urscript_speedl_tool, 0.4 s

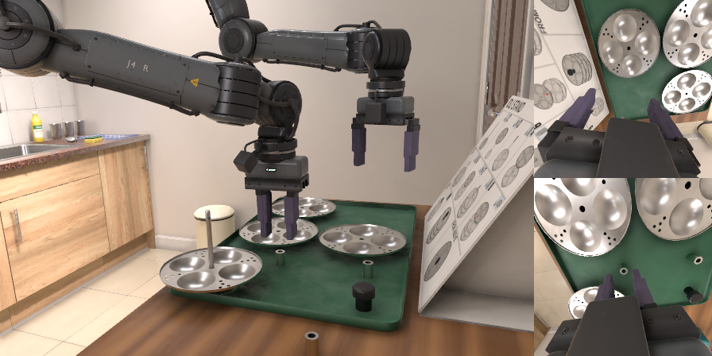R 11 241 672, 0 100 0, 93 0 -36, 34. L 219 157 799, 0 100 0, -74 0 67, 94. Base. Camera 308, -1 22 98, 100 4 0

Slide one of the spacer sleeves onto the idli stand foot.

speedl(in_tool([-0.003, 0.001, 0.068, 0.00, 0.00, 0.00]), a=5) # right
rq_move(162) # right
speedl(in_tool([0.000, 0.000, 0.000, 0.00, 0.00, 0.00]), a=5) # left
rq_move(0) # left
set_base([0.000, 0.000, 0.000])
